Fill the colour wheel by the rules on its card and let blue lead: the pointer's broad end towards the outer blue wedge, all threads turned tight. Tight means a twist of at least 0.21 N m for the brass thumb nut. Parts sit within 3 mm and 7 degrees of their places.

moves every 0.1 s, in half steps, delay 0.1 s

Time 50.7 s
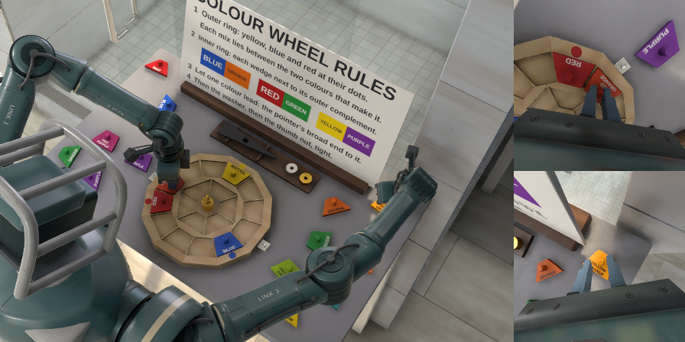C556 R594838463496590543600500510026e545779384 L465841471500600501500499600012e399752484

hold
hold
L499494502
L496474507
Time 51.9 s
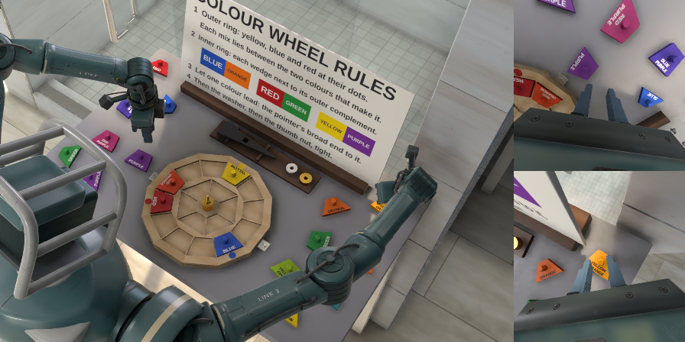C556 R594838463496590543600500510026e546779384 L447833504501600500505500600027e379753487

L438510612502504501500
L442514606502504501500
L452518588500504500500
L464522565
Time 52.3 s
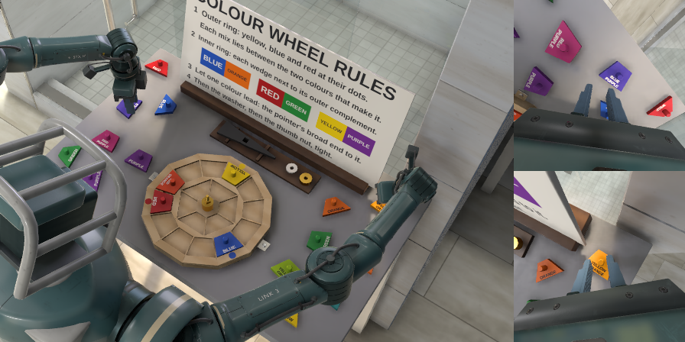C556 R594838463496590543600500510026e545779384 L434836527500600500507500600027e373761488

L480520542502502501500
L492510519
hold
hold
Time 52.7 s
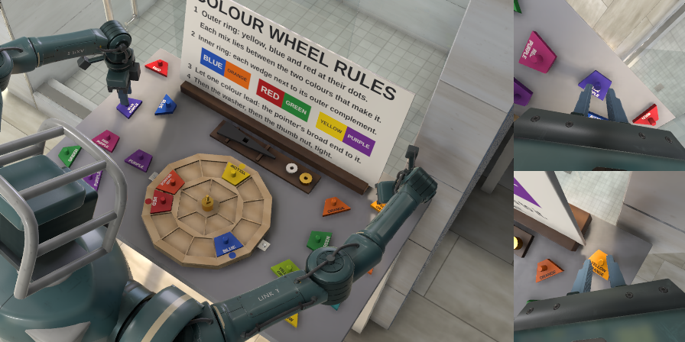C556 R594838463496590543600500510026e545779384 L431839535500600500509500600027e374764489

hold
L498522499
L495540497
L495540497
L498524499
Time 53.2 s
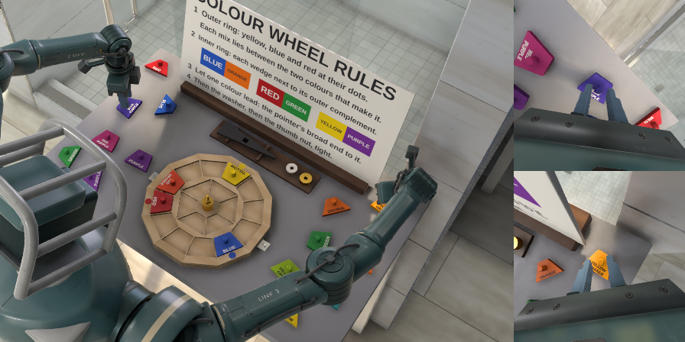C556 R594838463496590543600500510026e545779384 L430843534500600500509500600027e374766489

hold
hold
L501510498500500500481
hold
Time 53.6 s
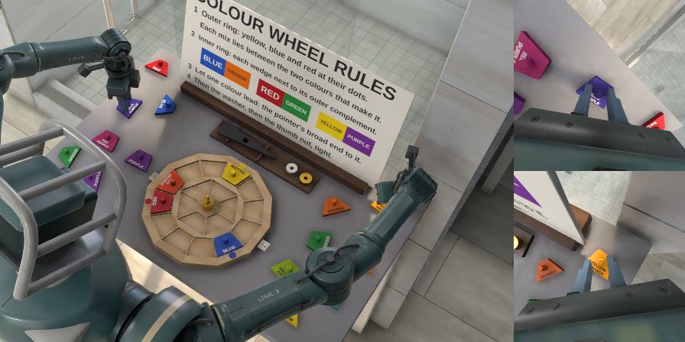C556 R594838462496590543600500510026e545779384 L430845534500600501509499600027e374767490

hold
hold
hold
hold
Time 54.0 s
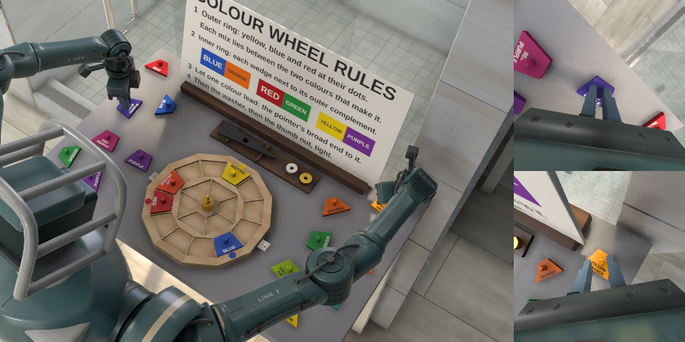C556 R594838462496590543600500510026e545779384 L430845534500600500508500600012e374767490

L501510503500500500496
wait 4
L507492490500504500500
L516474472500510500500
L531458442499520497500
L547458414498528496500e494464494
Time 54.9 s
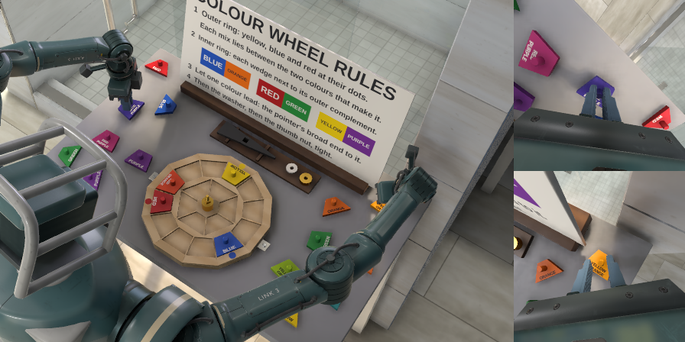C556 R594838463496590543600500510026e546779384 L432842530500600500514500599012e373766489

L556466396497534498500
L559474388498536499500
L560480384498536499500
L561484385497536498500
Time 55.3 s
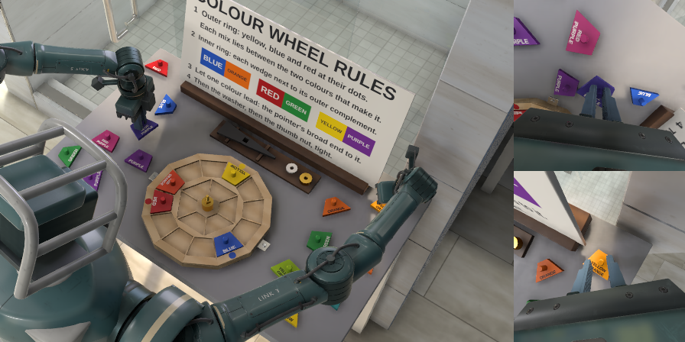C556 R594838463496590543600500510026e545779384 L444835508502600500538500593012e373759488

L562488383496538499500e546484499
L562492383497538498500e557482497
L560494384497536498500e564484494
L561496382497536498500
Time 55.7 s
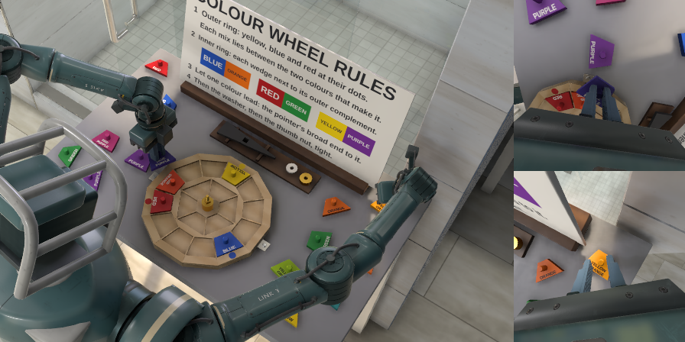C556 R594838463496590543600500510026e545779384 L457833482502600497562501579012e382755488

L561498385496538499500
L561502382496538499500
L560504384497536498500
L559506385497536498500e595504469
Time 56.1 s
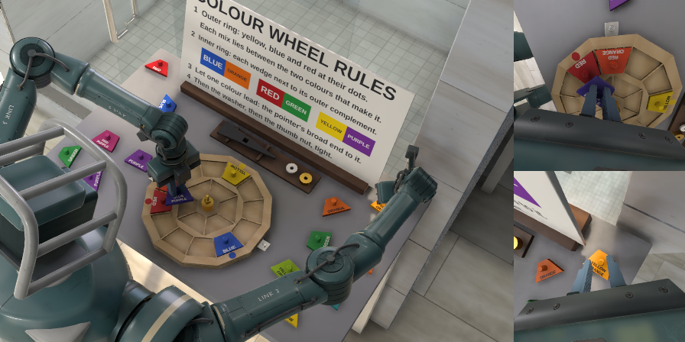C556 R594838463496590543600500510026e546779384 L470833457501600494581502558012e400754485

L556510393496534499500e594508463
L552516403496532499500e585514462
L537522426498524499500
L525524452498516499500
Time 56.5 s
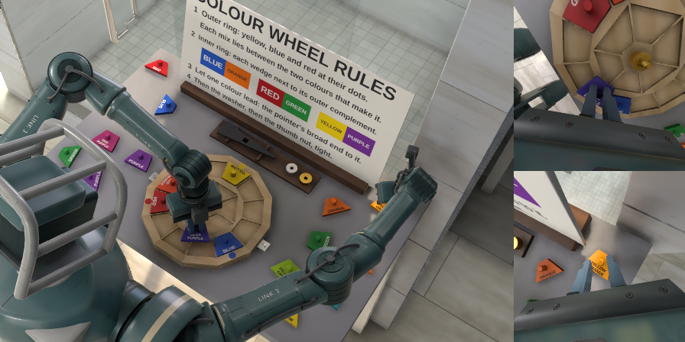C556 R594838463496590543600500510026e545779384 L481836435499600492593504537012e419756478

L513516477
hold
hold
hold
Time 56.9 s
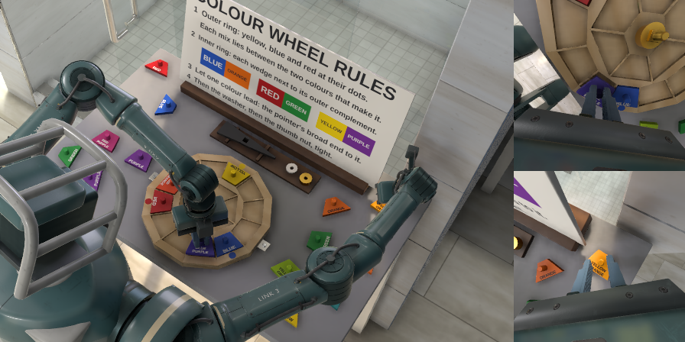C556 R594838463496590543600500510026e545779384 L484838430499600491595503532012e425759475

L500508500
L500514500
L502514501
L501510503
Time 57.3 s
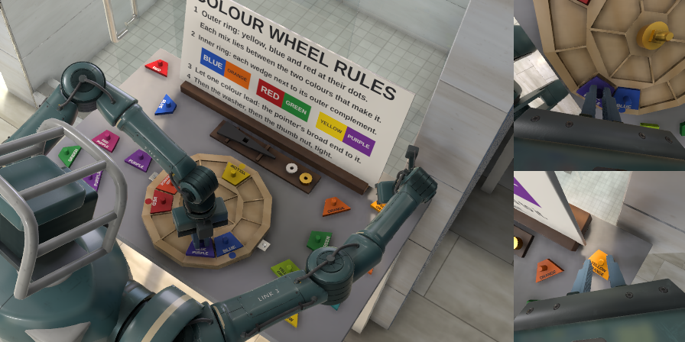C556 R594838463496590543600500510026e545779384 L484840430499600492595503532012e425759475

L500506507
L501502510502500501500
L501504510507500500500
L499504504513500499500
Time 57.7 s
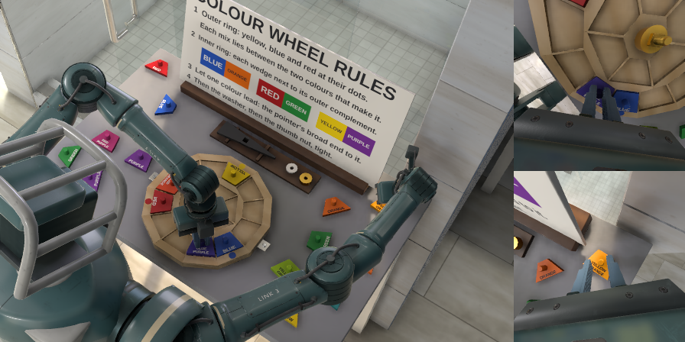C556 R594838463496590543600500510026e545779384 L484841432499600492595504532012e425760475

L499506502513500499500
L500508500510500499500
hold
L499506502503500499500
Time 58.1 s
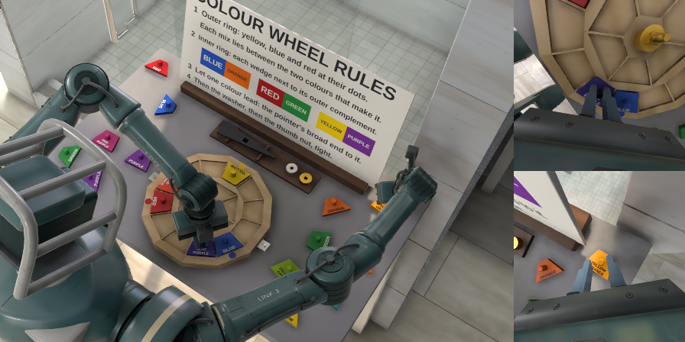C556 R594838462496590543600500510026e545779384 L484841431500600500594500533012e428758473

hold
hold
L500500500
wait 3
L500500500500500500515
hold
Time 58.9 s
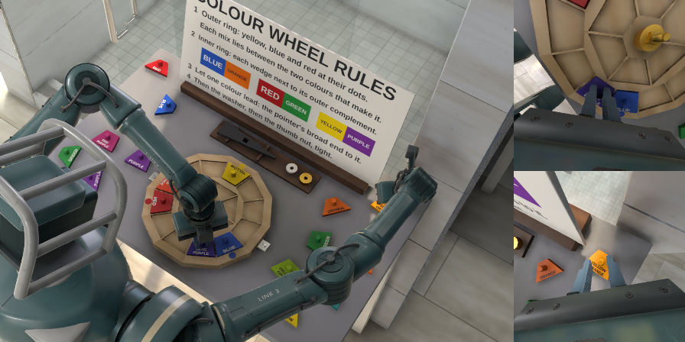C556 R594838463496590543600500510026e545779384 L484841431500600501594500533012e428758473

hold
hold
hold
L498484503
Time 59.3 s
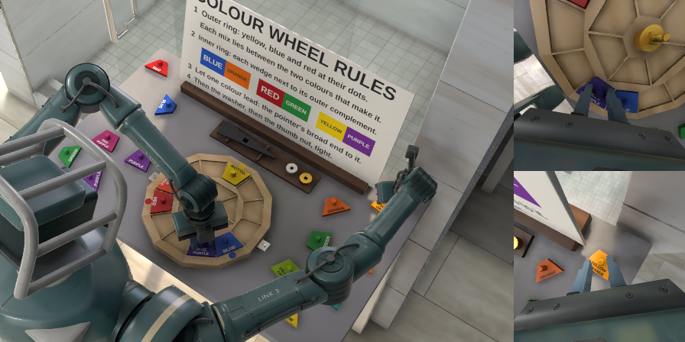C556 R594838463496590543600500510026e545779384 L484841431500600501594500533027e428758473

L493466510
L474462540500502500500
L453470575
L435484599500504500500
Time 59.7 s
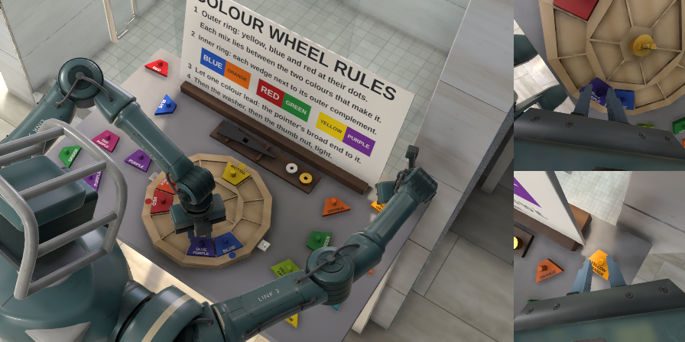C556 R594838462496590543600500510026e545779384 L481836435500600501595500532027e423755475

L429492609
L427496610499504502500e395498536
L427500610
L427504610502504501500
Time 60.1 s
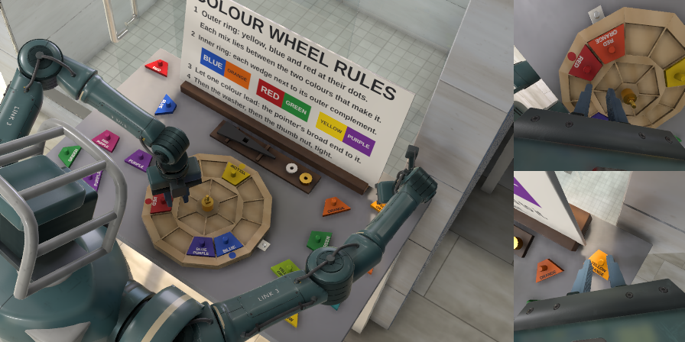C556 R594838463496590543600500510026e545779384 L467833457500600500595500530027e401754485

L427508610502504501500
L431512605502504501500
L436516597e427512502
L449520577500502500500
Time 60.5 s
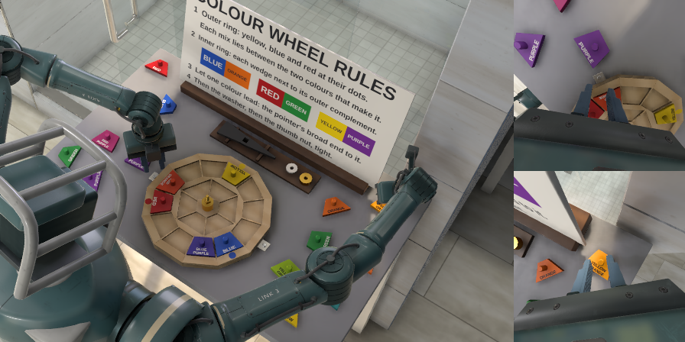C556 R594838463496590543600500510026e545779384 L452835481500600500596500527027e380757488

L465522553
L481518528
hold
hold
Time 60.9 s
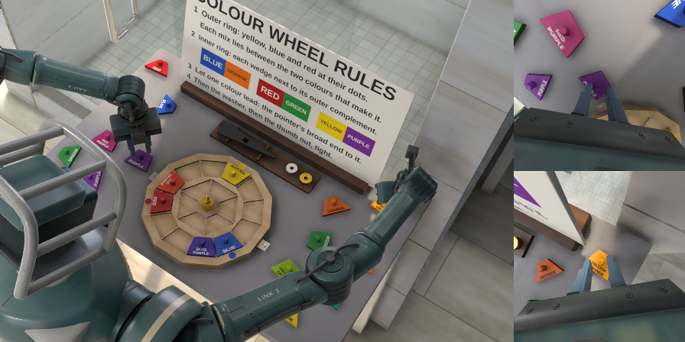C556 R594838463496590543600500510026e545779384 L444839493500600500596500526027e372760488

hold
hold
hold
L498520499
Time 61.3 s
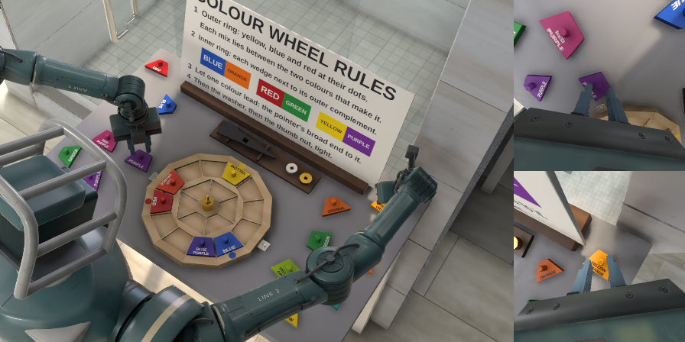C556 R594838463496590543600500510026e546779384 L444839493500600500596500526027e372760488

L495540497
L497540498
L499524497
L500510500
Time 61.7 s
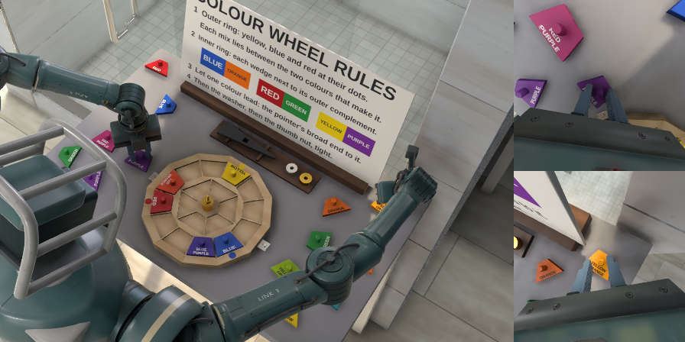C556 R594838463496590543600500510026e545779384 L443845493500600500596500526027e373763489

hold
L500508500500502500481
hold
hold
hold
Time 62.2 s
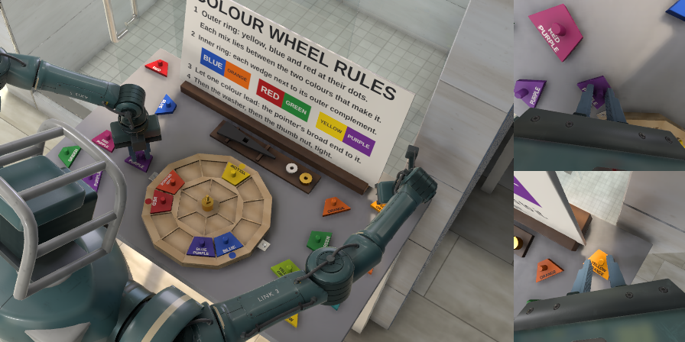C556 R594838462496590543600500510026e545779384 L443845493500600501597500526018e373763489

hold
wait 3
L503490492
L509470479497500501500
L522452455497502501500
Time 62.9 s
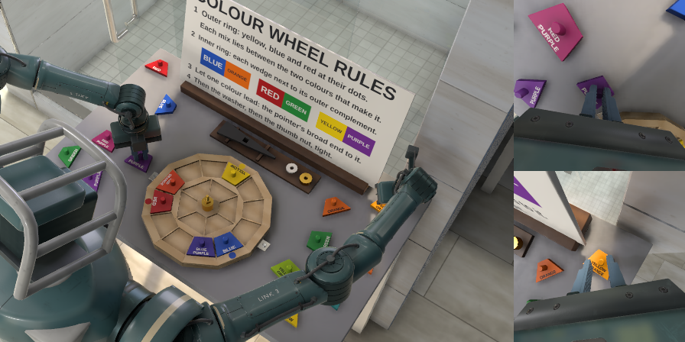C556 R594838463496590543600500510026e545779384 L443845492500600500597500526012e373763489

L534450429e534468496
L544460412498504503500e553470496
L549472400495506504500e565474495
L552482395494506501500
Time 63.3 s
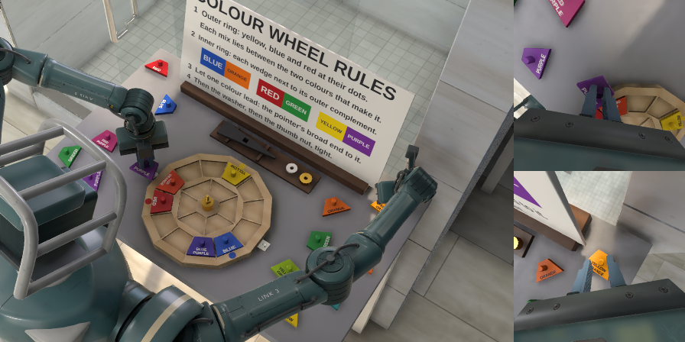C556 R594838463496590543600500510026e545779384 L450835478499600499597502524012e380757488

L550488394494504501500
L550494394496504502500
L551500397496504502500
L549510400496504502500e589500474
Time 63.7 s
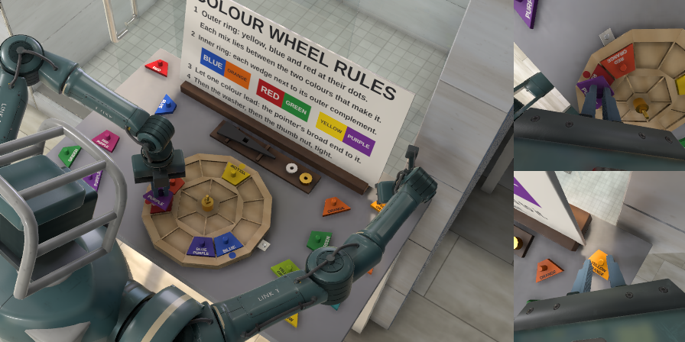C556 R594838463496590543600500510026e545779384 L461832456497600496598504520012e397754486

L541518412494504501500e581504472
L530524436497504501500
L519526460
L509518482
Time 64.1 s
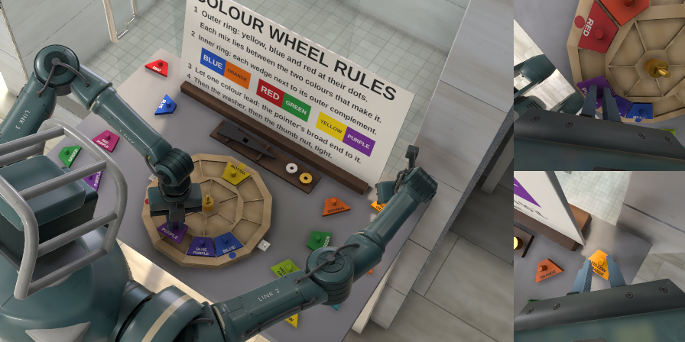C556 R594838462496590543600500510026e545779384 L469836438495600494598506517012e414755480

hold
L500500500498500499500
hold
L500502500
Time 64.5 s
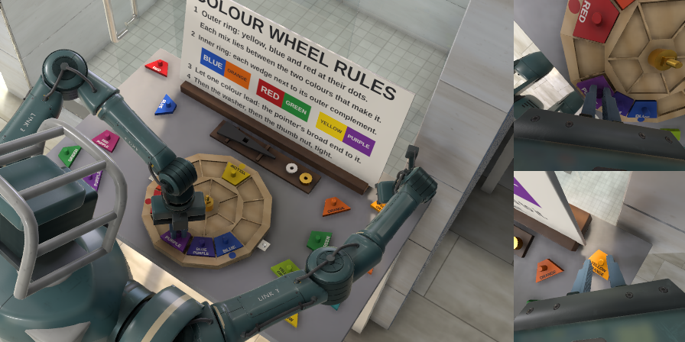C556 R594838463496590543600500510026e545779384 L471838435495600494598506517012e416756480

L500508500
L501514498
L500514500
L501510503
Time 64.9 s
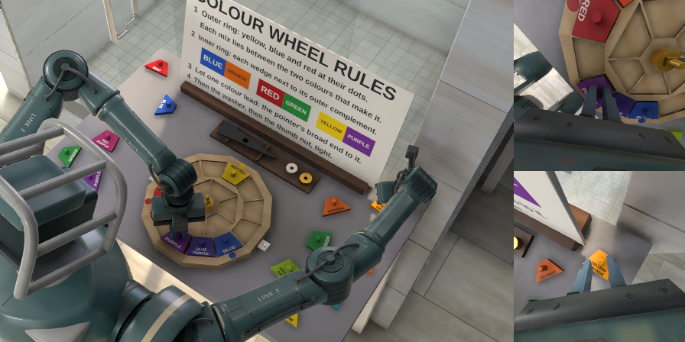C556 R594838463496590543600500510026e545779384 L471840435495600493598506517012e417757480

L504506505
L506504509
L504504508505500496500
L502506504510500492500
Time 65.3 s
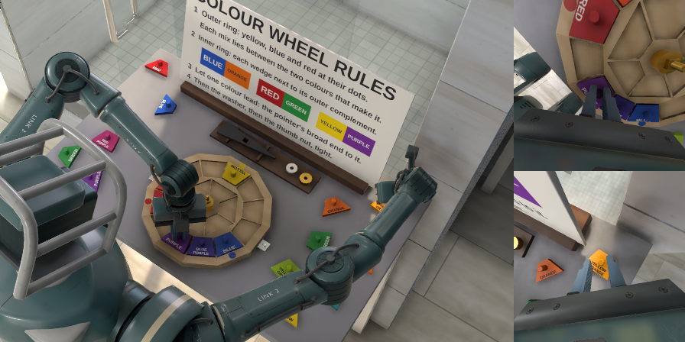C556 R594838462496590543600500510026e545779384 L471841436495600493598506517012e417758480

L500506500512500493500
L500508500508500496500
L498506499504500498500
hold
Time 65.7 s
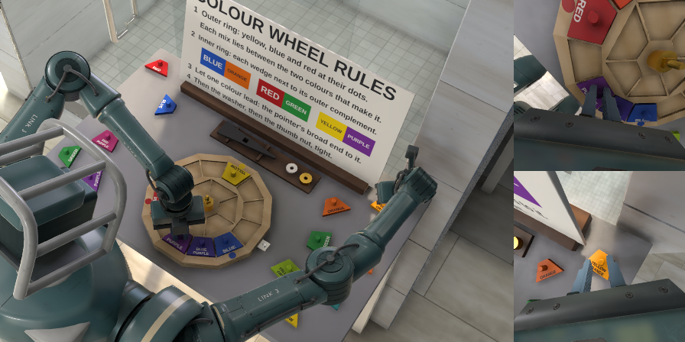C556 R593838462496590543600500510026e545779384 L471841436499600500598501517012e418756479

hold
L500506500
L500500500500500500500
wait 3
L500500500500500500515
hold
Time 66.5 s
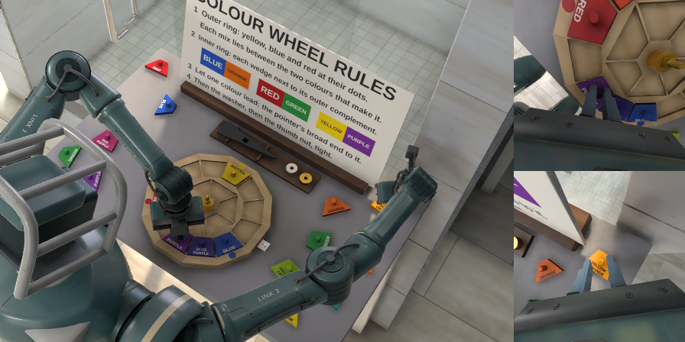C556 R594838463496590543600500510026e545779384 L471842436500600501598500517012e418756479

hold
hold
hold
L498484503
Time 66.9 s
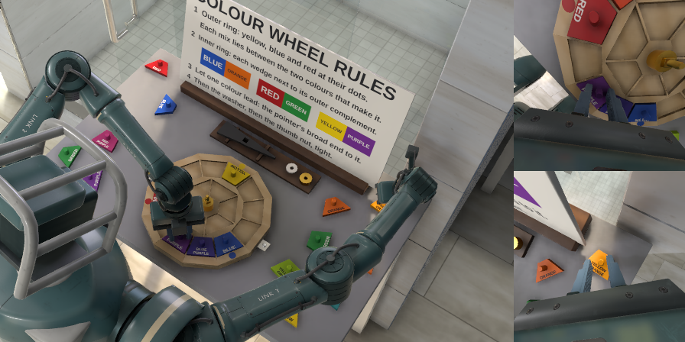C556 R594838463496590543600500510026e545779384 L471841436500600501598500517027e418756479

L493466510
L473462537500502500500
L451472571500504500500
L435484596
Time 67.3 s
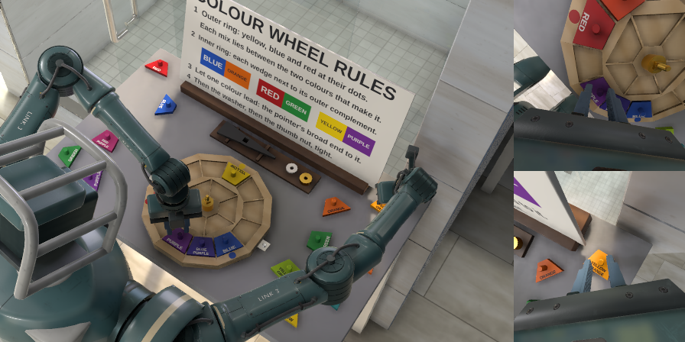C556 R594838462496590543600500510026e545779384 L469836439500600501599500517027e413753480

L426492605500504500500e383498528
L424496608e381502520
L424498608502504501500e387510512
L425502611e392514503
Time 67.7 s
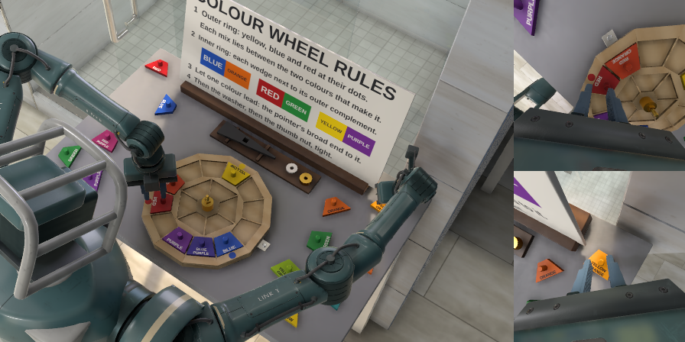C556 R594838463496590543600500510026e545779384 L454834461500600500599500514027e388753487

L424506608502504501500e400516496
L424506608
L424508608501504503500
L430512603
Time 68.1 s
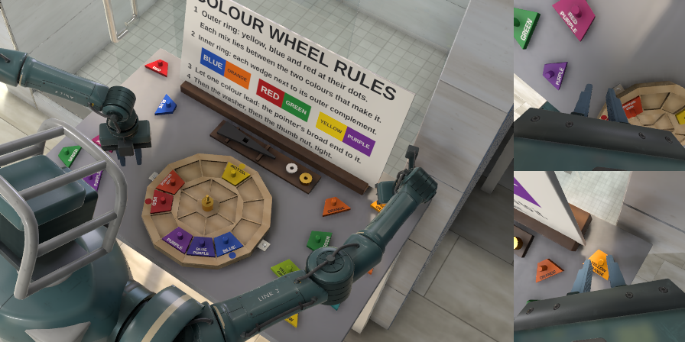C556 R594838463496590543600500510026e545779384 L438834484500600501599500512027e366756486

L436514594500504500500
L449518574
L464522551e482510495
L482516527e498498499
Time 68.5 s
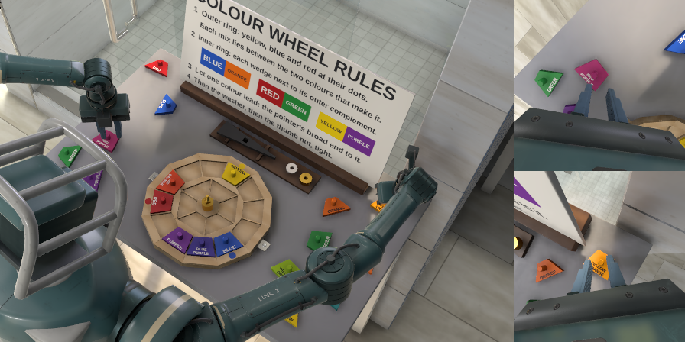C556 R594838463496590543600500510026e545779384 L424837504500600500600500509027e354762484

L493506510e500500500
hold
hold
hold
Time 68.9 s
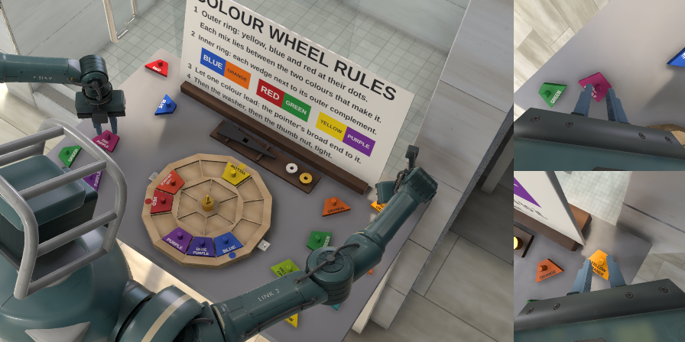C556 R594838463496590543600500510026e545779384 L422839508500600500600500509027e353762484

hold
hold
L503498499
hold
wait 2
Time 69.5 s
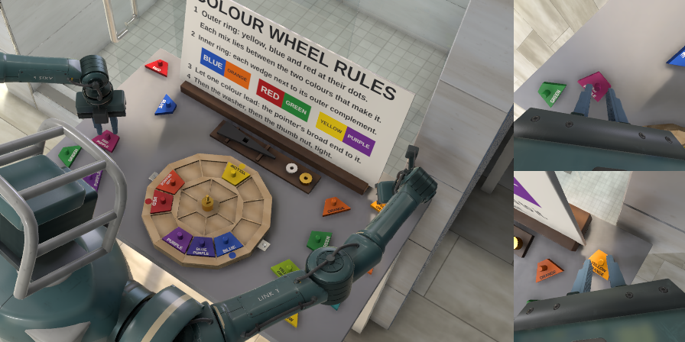C556 R594838463496590543600500510026e545779384 L422839507500600500600500509027e354762484

L497522498
L495542497
L495540497
L498524499
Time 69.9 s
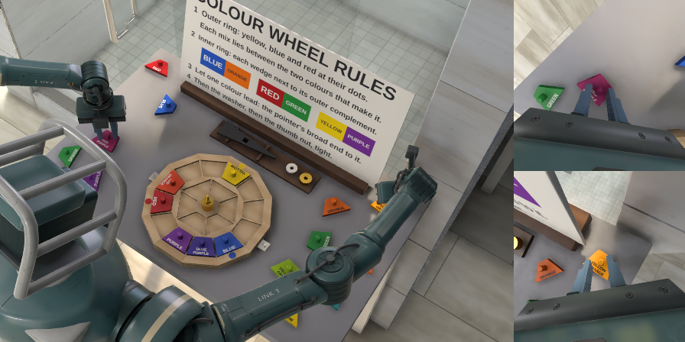C556 R594838463496590543600500510026e545779384 L421844507500600500600500509027e354764484

L500510500
L500510500500500500481
hold
hold
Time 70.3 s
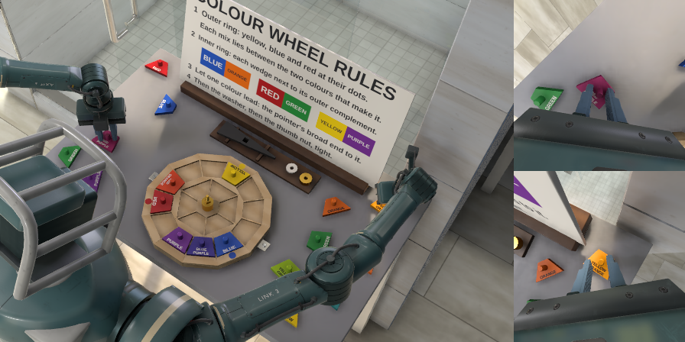C556 R594838462496590543600500510026e545779384 L421845507500600501600500509019e354764485

hold
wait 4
L504492493500502500500
L512474482499506502500
L530460458499512502500
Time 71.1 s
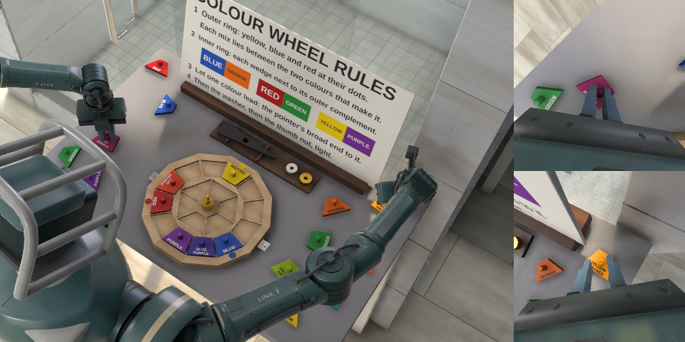C556 R594838463496590543600500510026e545779384 L422845506500600501600500509012e354764485

L545460431497518501500e528472504
L555464416496522502500
L559470410496522502500
L563474408496524502500
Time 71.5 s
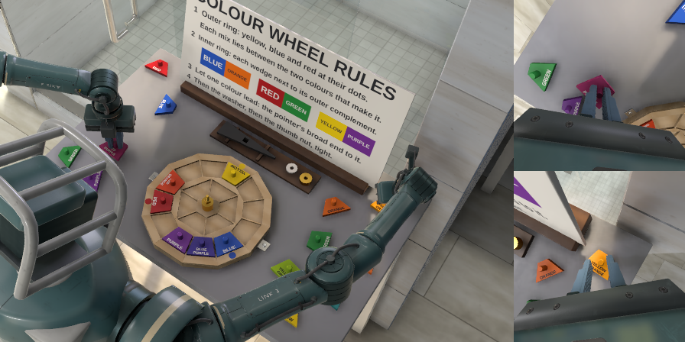C556 R594838463496590543600500510026e546779384 L430837494499600499600501497012e360759485

L565478404496524502500
L563484405496524502500e580474505
L563488405496524502500e591476500
L563492405498524503500
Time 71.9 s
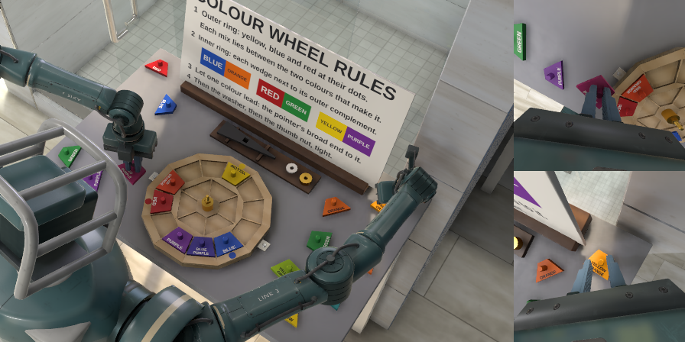C556 R594838463496590543600500510026e546779384 L443832473496600498598504479012e375754487

L563500405498524503500
L560510413496522502500
L553520423496520502500
L535532447497514501500
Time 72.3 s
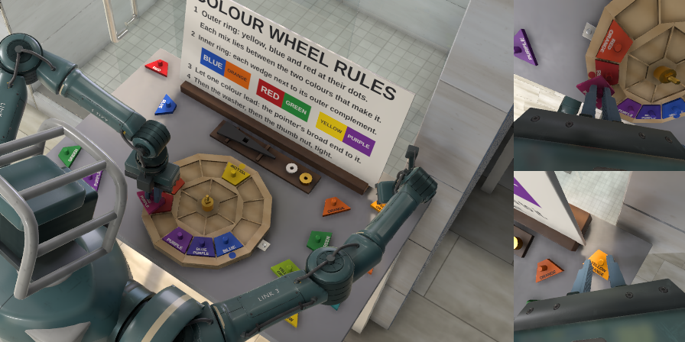C556 R594838463496590543600500510026e545779384 L457832453493600497592506462012e396753486

L520534470498508499500
L508522488
L502508497
hold
